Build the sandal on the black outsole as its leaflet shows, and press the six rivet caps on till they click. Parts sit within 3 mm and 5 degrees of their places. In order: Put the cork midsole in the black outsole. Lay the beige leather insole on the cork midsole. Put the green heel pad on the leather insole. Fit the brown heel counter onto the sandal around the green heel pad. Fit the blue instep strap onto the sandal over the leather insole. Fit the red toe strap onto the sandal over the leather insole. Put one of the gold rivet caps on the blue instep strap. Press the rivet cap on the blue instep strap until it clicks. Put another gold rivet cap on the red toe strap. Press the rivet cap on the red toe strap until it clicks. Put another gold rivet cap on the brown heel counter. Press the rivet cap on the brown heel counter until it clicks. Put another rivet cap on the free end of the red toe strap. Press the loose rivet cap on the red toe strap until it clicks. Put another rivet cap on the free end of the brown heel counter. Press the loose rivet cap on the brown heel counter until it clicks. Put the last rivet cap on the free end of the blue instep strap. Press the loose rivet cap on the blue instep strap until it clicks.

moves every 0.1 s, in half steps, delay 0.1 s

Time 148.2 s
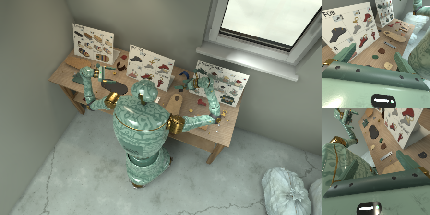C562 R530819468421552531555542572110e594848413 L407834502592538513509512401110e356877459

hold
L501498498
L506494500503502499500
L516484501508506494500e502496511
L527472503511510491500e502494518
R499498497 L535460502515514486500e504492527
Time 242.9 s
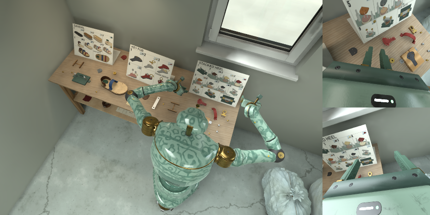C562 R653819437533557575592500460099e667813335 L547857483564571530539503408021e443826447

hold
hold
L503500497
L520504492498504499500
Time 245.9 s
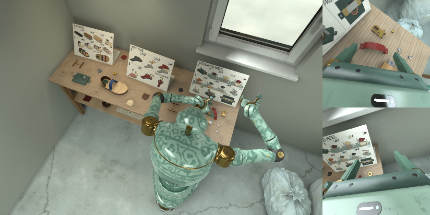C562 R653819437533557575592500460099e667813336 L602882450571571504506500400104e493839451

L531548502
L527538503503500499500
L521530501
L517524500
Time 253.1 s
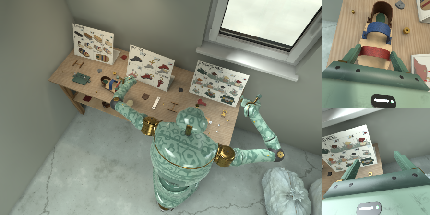C562 R652819437533557575592500460099e667813336 L401883514438571533546500589085e420822430

L502512501
L501510498
L500508500
L500508500
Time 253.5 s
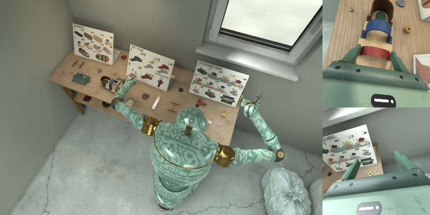C562 R653819437533557575592500460099e667813336 L401886515438571533547499589085e420823430

L501508498
hold
L500502500
hold
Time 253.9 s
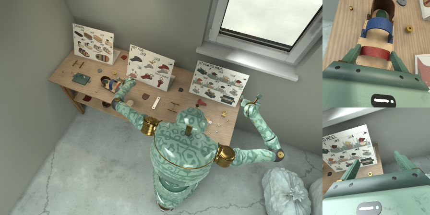C562 R652819437533557575592500460099e667813336 L401887515438571533546500589085e421824430

hold
L500498500500500500519
hold
hold
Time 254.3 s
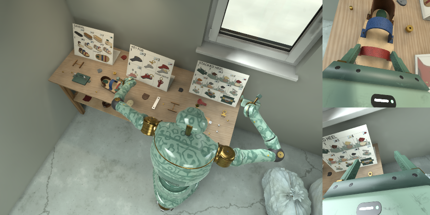C562 R652819437533557575592500460099e667813336 L401887515438571533546500589102e421824431

hold
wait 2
L505476498
L515456494499500497500
L547460486496498492500
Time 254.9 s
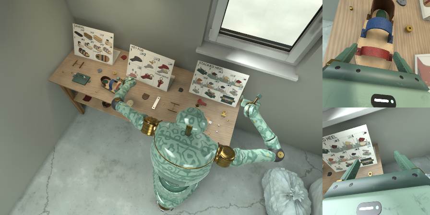C562 R652819437533557575592500460099e667813336 L402884515438571533547500588104e420822430

L582482475493498489500
L604494468492498487500
L611496466493498485490
L611496466491498484500
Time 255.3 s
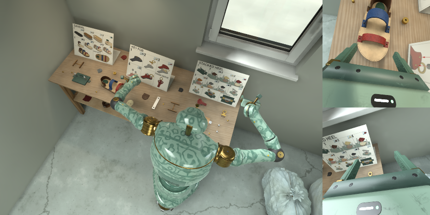C562 R653819437533557575592500460099e667813336 L419880509444578529546500589104e420821430

L611496466491498484480
L613496467491498484500
L614496465491498482476
L614496465491498482500
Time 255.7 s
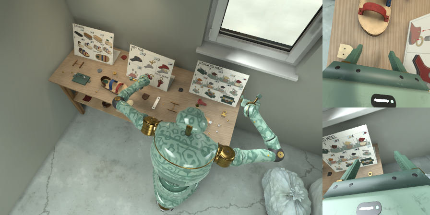C562 R653819437533557575592500460099e667813336 L442880503453585524545500589062e424824434

L614496465491498484482
L614496465491498484500
L614498465491498484492e541506533
L614496465491498482500
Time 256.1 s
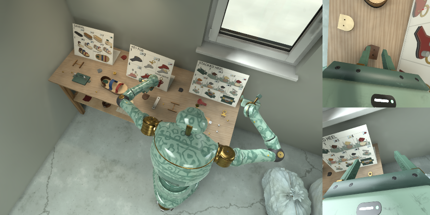C562 R653819437533557575592500460099e667813336 L463879497462590519544500590034e430826439

L613494467493498483500
L614494465493498483500
L612496464491498484500
L611494466491498484500
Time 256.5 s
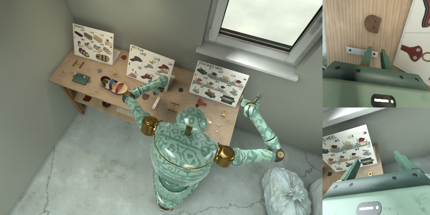C562 R652819437533557575592500460099e667813336 L486878490473595514543499590026e440827445

L611494466491498482500
L612494464493498483500
L612494464493498483500
L611494466493498483500
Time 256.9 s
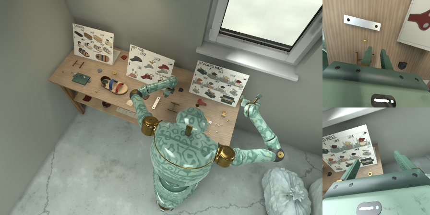C562 R653819437533557575592500460099e667813336 L510877483484598508541500591026e452828451

L611494466491498482500e572516512
L612494464491500482500e573518508
L605494466493500485500e570514505
L566494480497498490500
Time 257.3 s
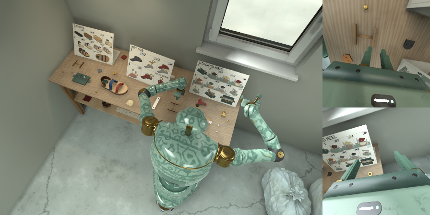C562 R653819437533557575592500460099e667813336 L534876476496600502541500591026e468831454

L523496493
L499500497501500498500
L496500499
B500500499
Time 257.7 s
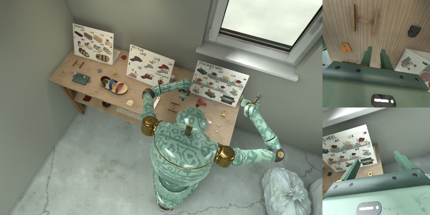C562 R652819437533557575592500460099e667813336 L542876473500600500540500592026e473832455

B501497492
B502493480
B504488465
B505483451
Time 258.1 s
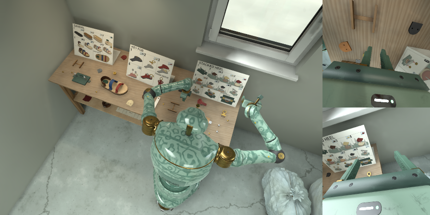C562 R656819434535557574590500457099e668813332 L546876473500600500543500591026e478832456

B506479440
B506476431
B506475426
B506474424
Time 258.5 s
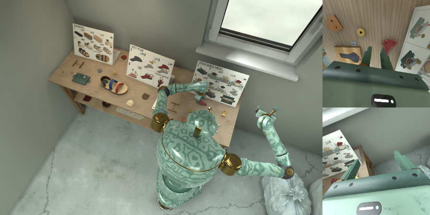C562 R679819409547557567582500443099e674813307 L577876466500600500557500582026e506832461

B507474426
B507476430
B506479438
B504482448
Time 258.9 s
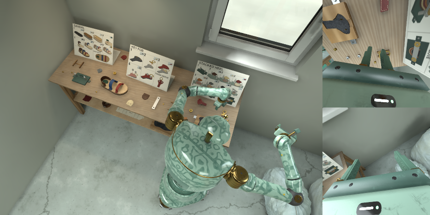C562 R704820368561557555566500425099e674813266 L619876447500600500575500566026e552832458

B503486461
B503491476
B502497490
hold
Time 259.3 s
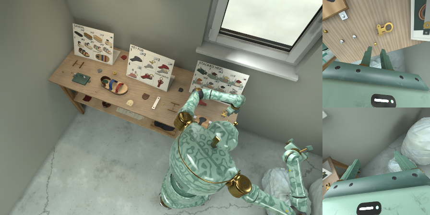C562 R711819348566557548559500419099e672813254 L635875436500600501581500558026e566832455

hold
hold
hold
hold
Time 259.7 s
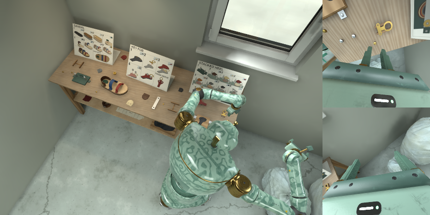C562 R711819349566557548559500419099e672813254 L634876436500600500581500559026e565832455

hold
hold
hold
L509540480
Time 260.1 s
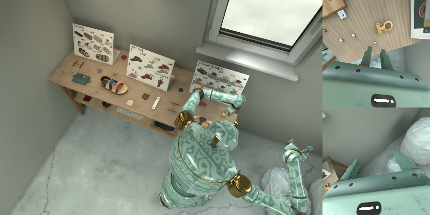C562 R711819349566557548559500419099e672813254 L634876436500600500581500559026e566832455

L516574465500502500500
L512560470
L504522489
hold
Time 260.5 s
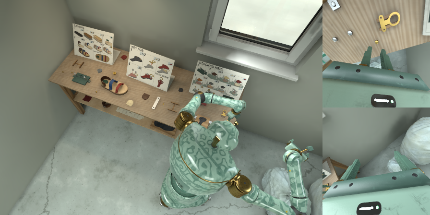C562 R711819349566557548559500419099e672813254 L637886432500600500582500558026e568838451

hold
L493526508
L488552517498500499500
L486556516
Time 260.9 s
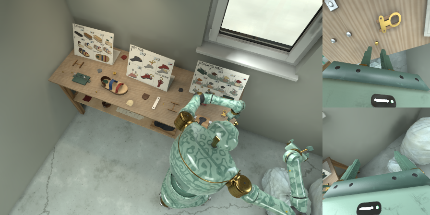C562 R711819349566557548559500419099e672813254 L636892433500600500582500558026e566841451

L490542509
L495530502
L498522499
L500512500
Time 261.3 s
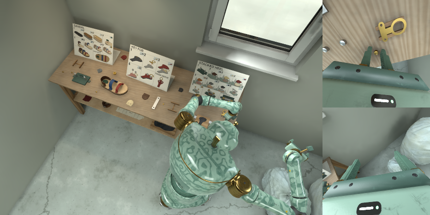C562 R711819349566557548559500419099e672813254 L634899435500600500582500558025e564845450

hold
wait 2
L500500500
L502496501
hold
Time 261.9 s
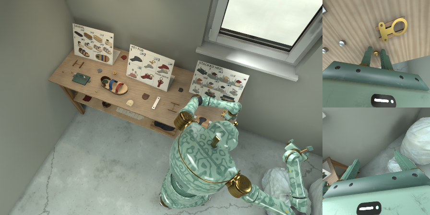C562 R711819349566557548559500419099e672813254 L634899435500600500582500558025e564845450

hold
hold
L500496500500500500475
hold
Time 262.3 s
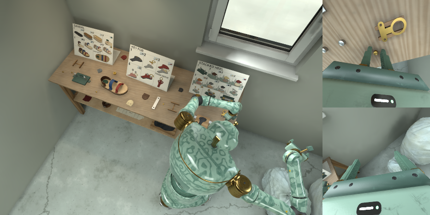C562 R711819349566557548559500419099e672813254 L635898435500600500582500558024e564845450

hold
hold
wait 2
L498482499
L498464499
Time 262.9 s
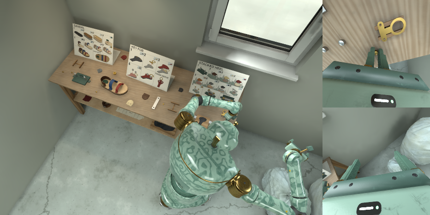C562 R711819349566557548559500419099e672813254 L635897435500600500582500558011e564844450

L500448500
L500442500
L499430502
L499424502
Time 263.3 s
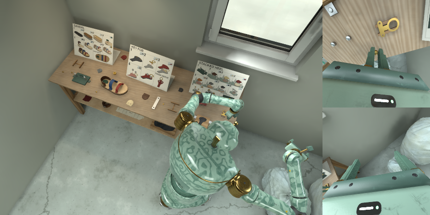C562 R711819349566557548559500419099e672813254 L635887435500600500582500558011e565839452

L500446500
hold
hold
hold
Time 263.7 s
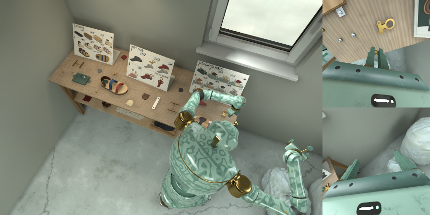C562 R711819349566557548559500419099e672813254 L635878435500600500582500558011e566833455

hold
B498503503
B495507507
B490513512
B486518517
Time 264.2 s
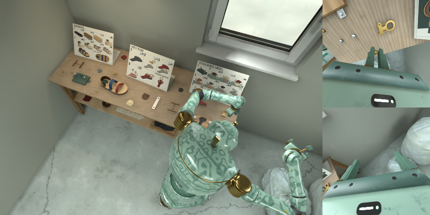C562 R710820351566557549559500420099e672813256 L633878436500600500581500559011e563833455

B482524522
B479528527
B475532531
B472535535
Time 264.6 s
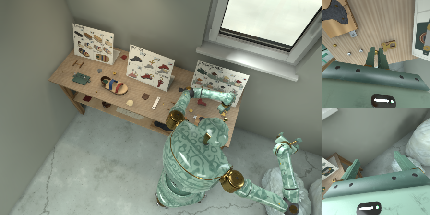C562 R694819366562557553565500424099e662813271 L611878446500600500577500564011e537833460

B470539538
B468542541
B465544543
B464546544
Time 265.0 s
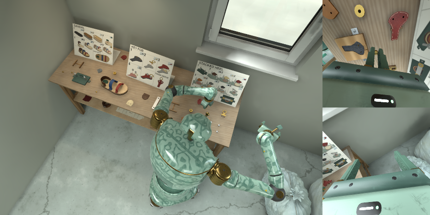C562 R672819385557557559572500431099e651813285 L582878456500600500570500571011e510833463

B463547545
B463547546
B463546546
B464546544
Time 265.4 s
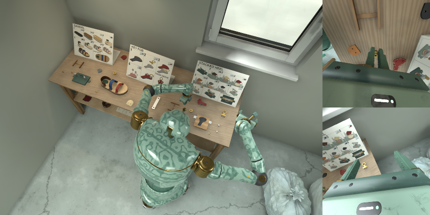C562 R635819409547557567582500442099e626813309 L535878466500600500559500581011e458833462

B465545543
B467542541
B469539539
B472537535
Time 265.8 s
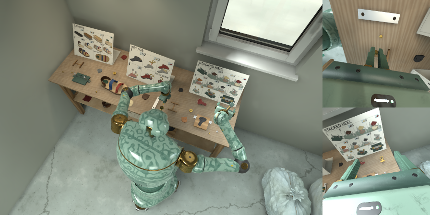C562 R605819424540557572587500451099e611813321 L500878469501600500549500587011e429833458

B475533532
B478529528
B481524523
B485519518
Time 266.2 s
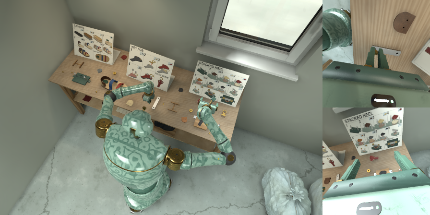C562 R576819434532557575592500461099e591813334 L466878468501600500540500592011e395833449

B490514513
B494509508
hold
hold
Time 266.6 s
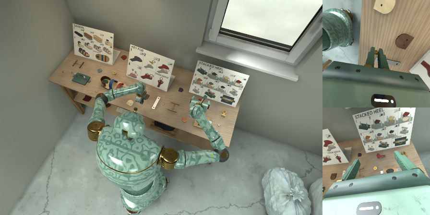C562 R566819437530557576593500464099e586813336 L455878467501600500537500593011e387833446

hold
hold
hold
L472490514500486500500
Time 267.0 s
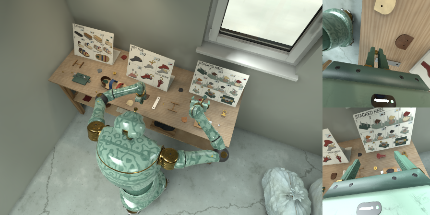C562 R567819437530557576593500464099e586813336 L456878467500600500537500593011e387833446

L448480529500470500500
L435474537500464500500
L433476536499464502500
L435480535499464502500
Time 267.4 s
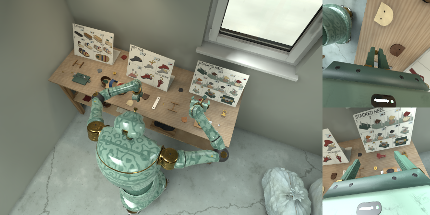C562 R566819437529557576593500464099e586813336 L445874473501600500518500598011e378828446

L435484535502462501500
L435490535502462501500
L435492535500464500500
L435496535499464502500
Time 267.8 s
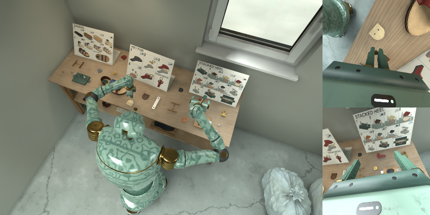C562 R567819437529557576593500464099e586813336 L434872479501600500494500600011e371825445

L435498535499464502500
L437500536501464503500
L435498535502464501500
L435500535502464501500
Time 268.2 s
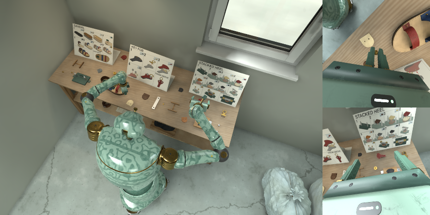C562 R567819437529557576593500464099e586813336 L420871487500600500468500595011e364823443

L435500535500464500500
L435502535500464500500
L435504535500464500500
L436508533501464503500
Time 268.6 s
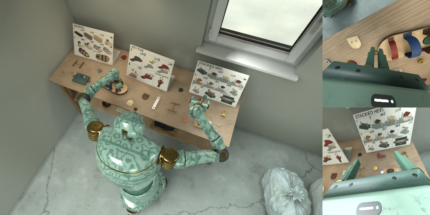C562 R567819437529557576593500464099e586813336 L406871494501600500444500583011e359822440

L438510534501464503500
L437514536502464501500
L435518535500464500500
L435520535500464500500
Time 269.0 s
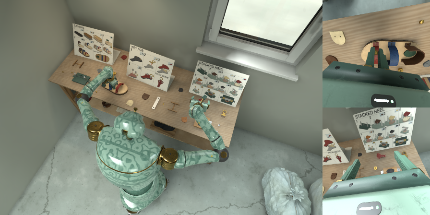C562 R567819437529557576593500464099e586813336 L391874503500600500422500563011e357822439

L440520532501466503500
L462512519501478503500
L485504506
hold
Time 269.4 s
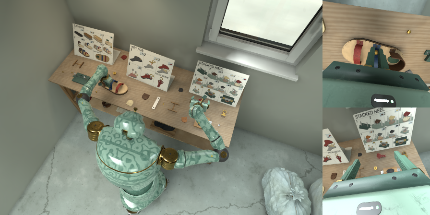C562 R567819437530557576593500464099e586813336 L381878508500600500412500547011e358822440

hold
L501522503
L502542505500498500500
L504548506
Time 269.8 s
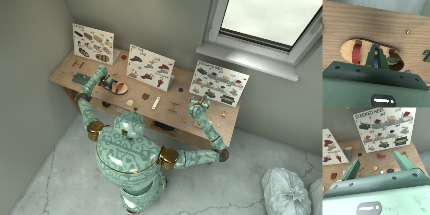C562 R567819437530557576593500464099e586813336 L381879508500600500412500547011e358823440

L502540505501498498500
L501530503
L500520500
L500514500
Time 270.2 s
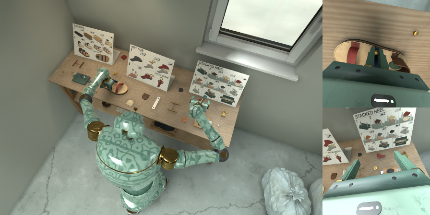C562 R567819437530557576593500464099e586813336 L382889510501600500411501545011e362827441

L501510498
L501508498
L500508500
hold
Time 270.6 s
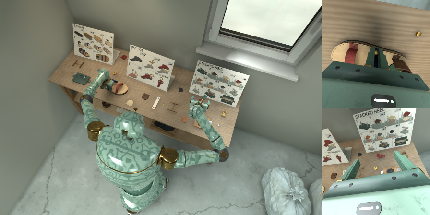C562 R567819437530557576593500464099e586813336 L382891509501600500411501545011e362828440

hold
hold
hold
L500500500500500500511
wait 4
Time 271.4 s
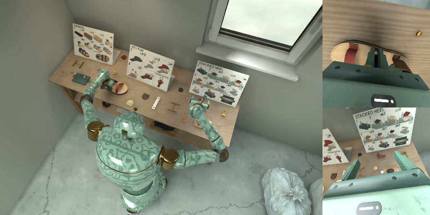C562 R567819437530557576593500464099e586813336 L382891510501600500411500545015e362828441

hold
L499496497
L501488498
L500480500
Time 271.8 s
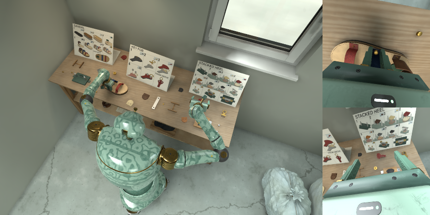C562 R567819437530557576593500464099e586813336 L382890510501600500411500545022e362828440

L500484500
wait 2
L498500499500500500478
hold
L500498500
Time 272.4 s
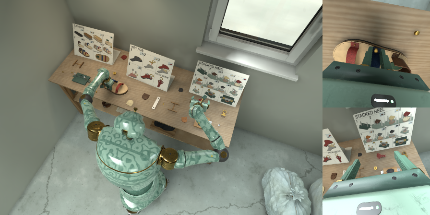C562 R567819437530557576593500464099e586813336 L382888510501600500411501545022e362827440

hold
hold
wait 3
L501500498
L501506498
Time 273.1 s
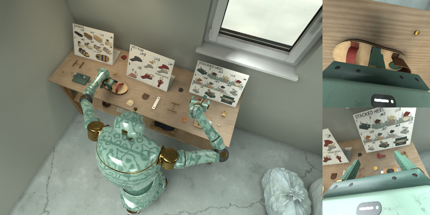C562 R567819437530557576593500464099e586813336 L382888510501600500411501545000e362827441

L498512499
L498514499
L500518500
L501526498
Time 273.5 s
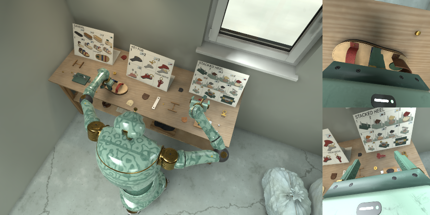C562 R567819436529557576593500464099e586813336 L382889510501600500411500545000e362828441

L499532497
hold
L498528499497500501500
L498510499
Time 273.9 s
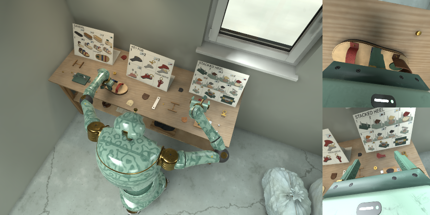C562 R567819436529557577593500464099e586813336 L382890510501600501411500545000e362828440

L498492499497500501522
L498490499
hold
L501494498
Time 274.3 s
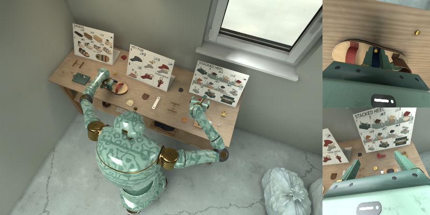C562 R567819437530557576593500464099e586813336 L382889510500600500411500545022e362827441

L500498500
L500510500
L499520497
L501516498
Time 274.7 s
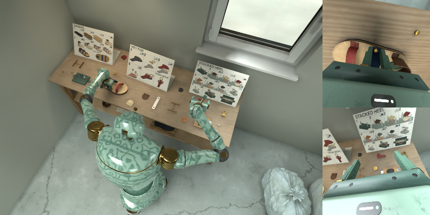C562 R567819437530557576593500464099e586813336 L382889510500600500411500545022e362827441

L501508498
hold
hold
hold
